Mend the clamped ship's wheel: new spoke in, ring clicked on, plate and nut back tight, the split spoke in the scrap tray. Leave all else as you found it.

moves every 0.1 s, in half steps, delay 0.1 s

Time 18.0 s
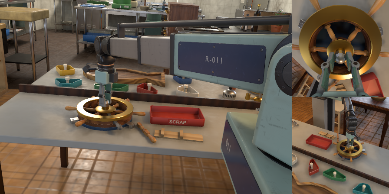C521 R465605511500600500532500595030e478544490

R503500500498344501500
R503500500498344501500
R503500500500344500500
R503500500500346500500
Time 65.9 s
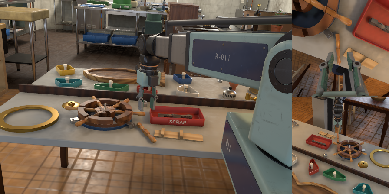C521 R507597488500600500590500543036e516537465

hold
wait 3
R496520501
R490544500
R487570500
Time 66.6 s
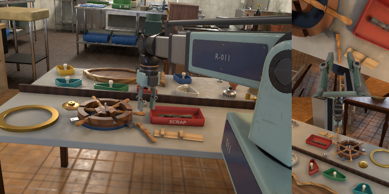C521 R506598488500600500590500543036e516537465

R488586501
R493588500
R496580501
R497564500
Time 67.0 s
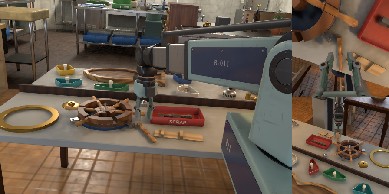C521 R505609488500600500590500543036e514547465

R500550500
R500532500
hold
hold
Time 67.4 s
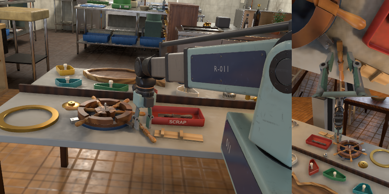C521 R504618488500600500590500543036e514554466

hold
hold
R500500500500498500464
hold
hold
